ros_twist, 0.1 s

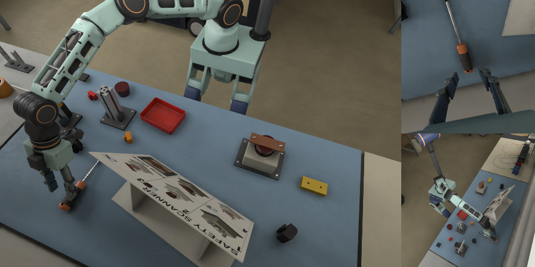R 761 -239 885, 38 0 -93, 0 100 -1, 56. Base. Camera 828 237 1573, -49 -20 -84, -37 93 0

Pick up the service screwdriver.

twist: {linear: {x: 0.000, y: 0.000, z: 0.000}, angular: {x: 0.00, y: 0.00, z: 0.00}}
gripper: {position: 0.056}
cmd_vel: {linear: {x: 0.000, y: 0.000}, angular: {z: 0.00}}
